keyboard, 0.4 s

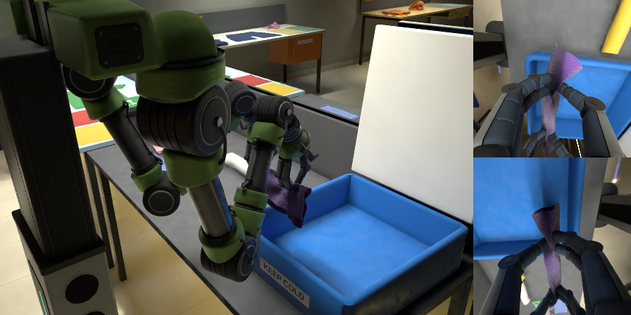R 130 554 1002, 0 100 0, -80 0 -60, 4, tips 0 -12 145, 12 9 146, -12 9 145. L 51 554 1111, 0 100 0, 81 0 59, 3, tips 0 12 146, 12 -8 146, -12 -8 146. Base. Camera 1644, -2 42 91, 100 4 0

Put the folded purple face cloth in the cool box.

R> x4 L> x3 B -1 -58 0.0
